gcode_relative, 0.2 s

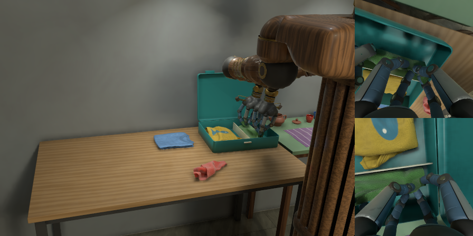R 866 -113 72, 10 17 -98, 57 -82 -8, 1, tips 0 -9 177, 38 0 179, -1 12 179, -33 0 179. L 705 -112 88, 0 17 -99, -50 -85 -15, 0, tips 0 9 178, 30 0 179, 0 -10 178, -27 0 179. Base. Camera -897 902 872, 89 -28 -37, -29 -96 3

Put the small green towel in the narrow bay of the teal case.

T1 G91 G1 X0.2 Y-2.1 Z-1.4 A-0.3 B0.0 C0.0 S0.0
T2 G91 G1 X-0.2 Y-2.9 Z-2.2 A-0.7 B-0.1 C-0.4 S0.0
